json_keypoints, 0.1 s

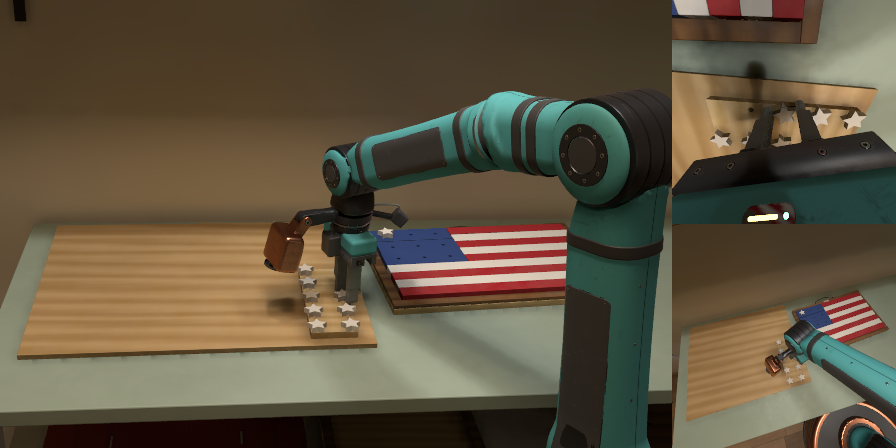R 479 391 36, 0 0 -100, -81 -58 0, 31. Camera -910 201 823, 89 14 -43, 17 -98 5
{"arm": {"points": [478.7, 391.1, 156.3, 499.6, 406.4, 36.4, 457.9, 376.5, 36.3]}}

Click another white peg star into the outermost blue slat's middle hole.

{"arm": {"points": [478.5, 391.1, 159.9, 497.7, 405.2, 40.0, 459.1, 377.5, 39.9]}}
